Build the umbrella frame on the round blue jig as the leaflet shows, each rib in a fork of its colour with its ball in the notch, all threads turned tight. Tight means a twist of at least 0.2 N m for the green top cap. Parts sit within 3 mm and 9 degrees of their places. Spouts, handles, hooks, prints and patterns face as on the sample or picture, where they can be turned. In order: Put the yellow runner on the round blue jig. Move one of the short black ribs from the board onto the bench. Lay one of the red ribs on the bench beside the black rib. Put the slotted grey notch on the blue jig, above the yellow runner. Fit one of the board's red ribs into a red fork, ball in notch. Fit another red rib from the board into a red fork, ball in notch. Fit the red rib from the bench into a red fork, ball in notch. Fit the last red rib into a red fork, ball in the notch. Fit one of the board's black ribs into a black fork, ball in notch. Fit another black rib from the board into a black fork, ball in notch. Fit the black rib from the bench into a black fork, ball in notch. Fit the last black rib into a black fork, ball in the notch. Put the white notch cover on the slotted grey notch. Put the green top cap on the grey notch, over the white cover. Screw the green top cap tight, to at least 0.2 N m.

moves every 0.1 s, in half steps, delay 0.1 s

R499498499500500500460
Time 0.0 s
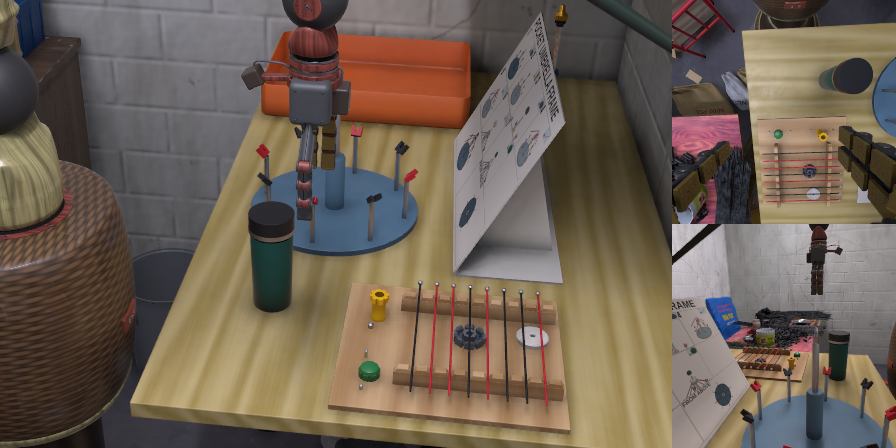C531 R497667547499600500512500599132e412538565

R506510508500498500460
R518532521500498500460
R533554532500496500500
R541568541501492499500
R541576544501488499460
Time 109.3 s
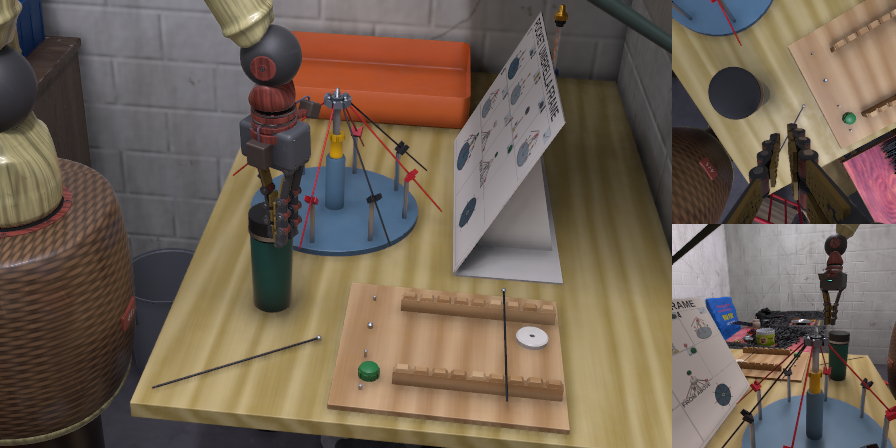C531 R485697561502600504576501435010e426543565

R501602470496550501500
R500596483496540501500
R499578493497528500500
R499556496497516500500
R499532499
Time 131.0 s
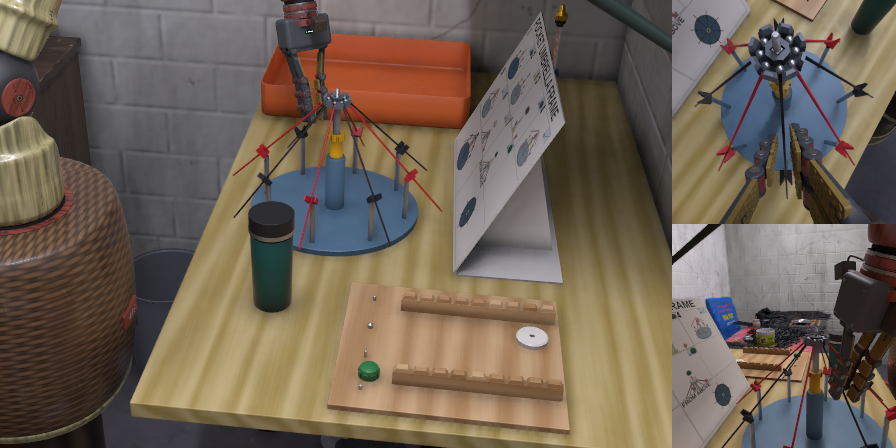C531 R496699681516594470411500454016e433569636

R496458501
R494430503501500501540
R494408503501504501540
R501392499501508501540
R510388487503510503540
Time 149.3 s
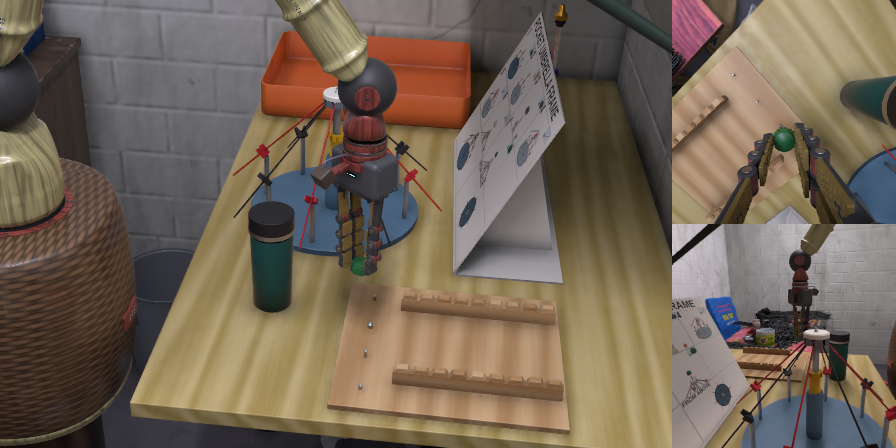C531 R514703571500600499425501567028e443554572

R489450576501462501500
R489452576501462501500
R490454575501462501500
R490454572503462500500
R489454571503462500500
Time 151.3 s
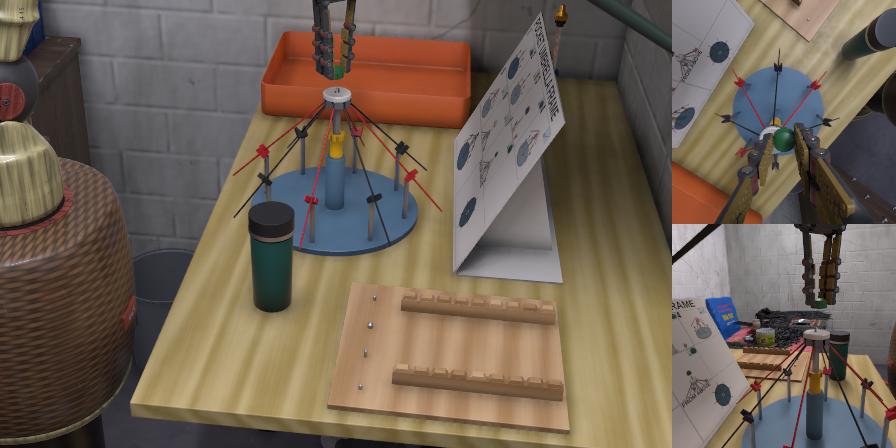C531 R504665659499600499418499443028e429548606

R492522534503494500500
R493508513
R496500501501500499500
hold
hold
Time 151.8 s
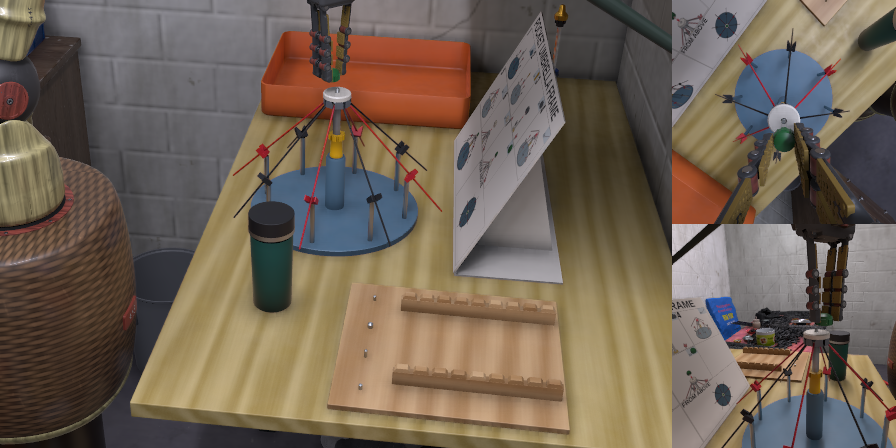C531 R503670666500600500421500439028e430550609

R508498486
R515502476
R514506477
R506508486
R499510496
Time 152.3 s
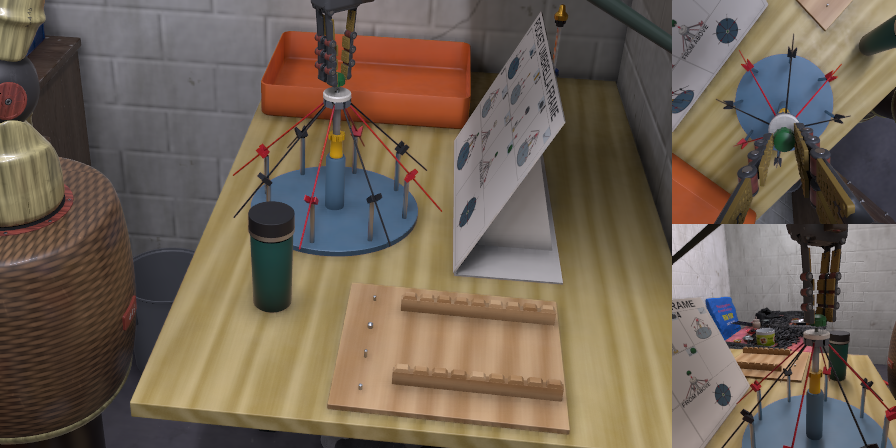C531 R507671663499600500421500439028e432551608

R496510499
hold
hold
hold
R497498500500548500492
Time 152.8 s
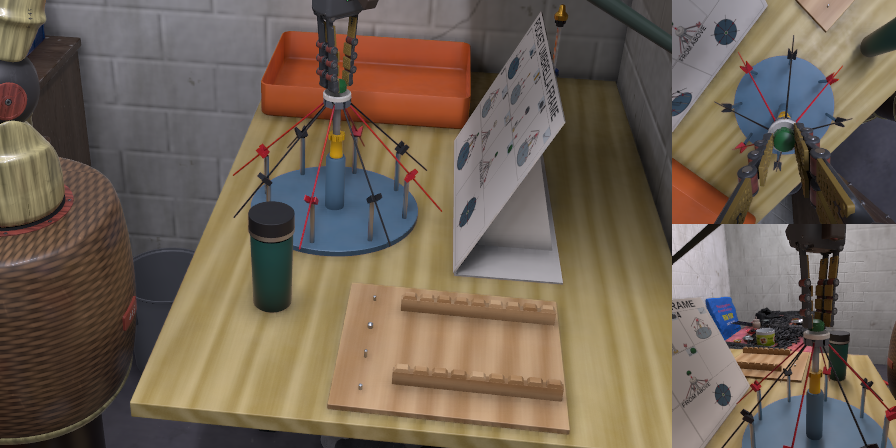C531 R507673662500600500421500439028e432551608

R497498500500598500500
R497498500501620499500
R497498500501622499500
R497498500501622499500
R497498500501622499500
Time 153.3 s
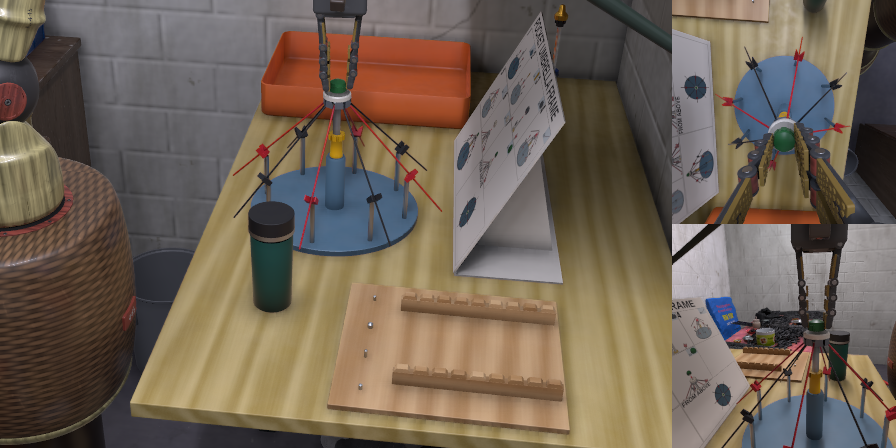C531 R506673662500600499403500524027e432551608

R499498501501622499500
R499498501501622499500
R499498501501622499500
R500498500501622499500
R500498500501622499500
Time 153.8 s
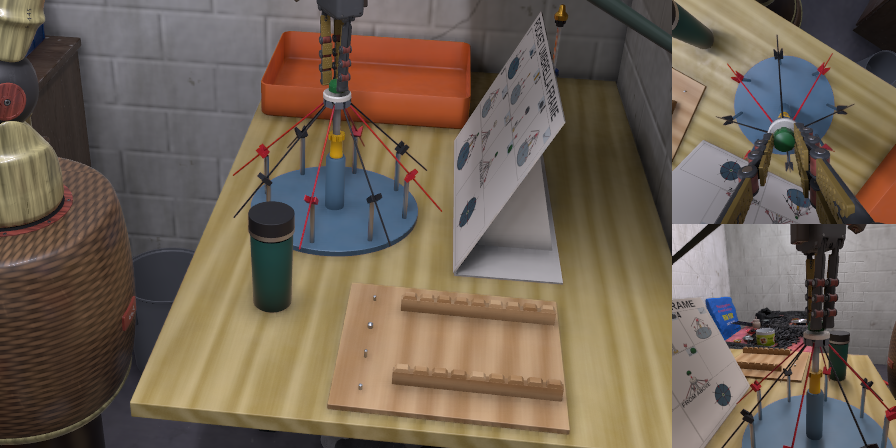C531 R506673662500600499479501598027e432552608

R500498500501622499500
R500498500501622499500
R500498500501622499500
R499498499501622499500
R500498497500622500500
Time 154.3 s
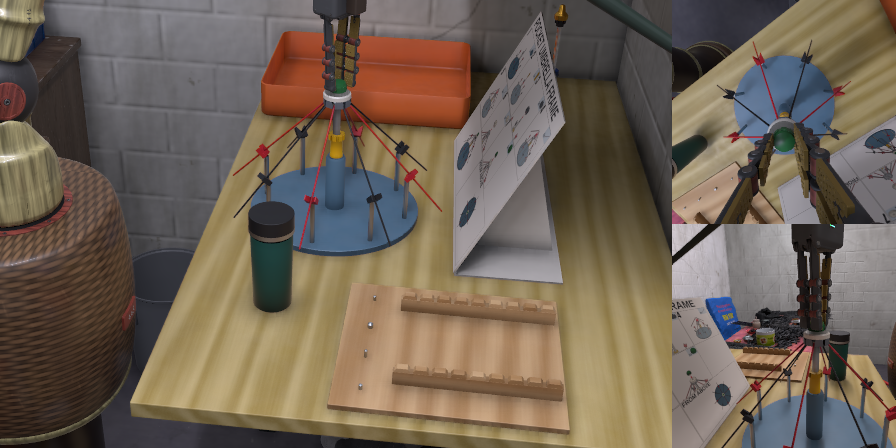C531 R506673662499600500578501562027e432552608

R500498497500622500500
R500498497500622500510
R500498497500622500509
R497498497500604500500
R497498497500522500500
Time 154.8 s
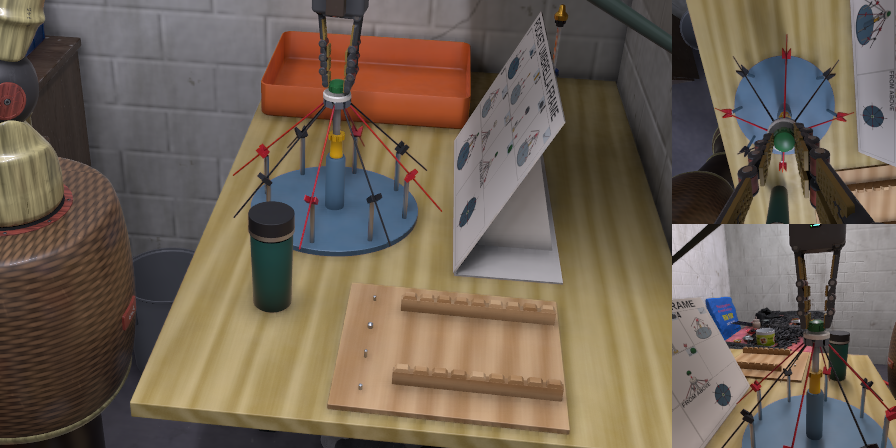C531 R506673663499600500591501458028e432552608

R497498497500432500500
R497496497501388499500
R496494499501378499500
R496494499500378500500
R497496497499380499500
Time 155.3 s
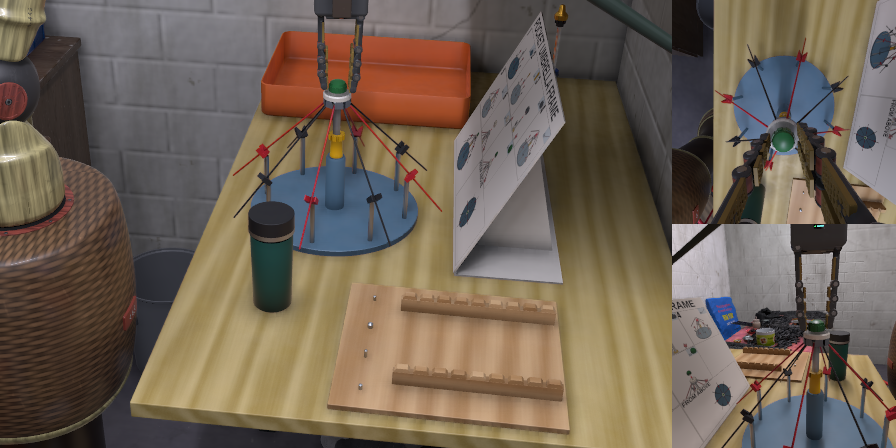C531 R506673662499600500597501526036e432552608

R497498497500380500500
R497496497500378500500
R499496499501378499500
R499496499501380499500
R497496497500380500500
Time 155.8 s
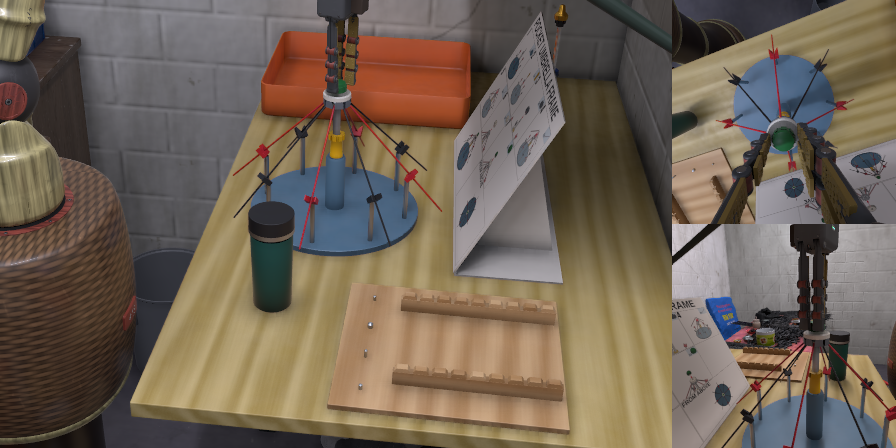C531 R506674663500600500519500598036e432552608

R497496497500378500500
R497496497500378500500
R497496497500380500500
R499496499500380500500
R499496499501378499500
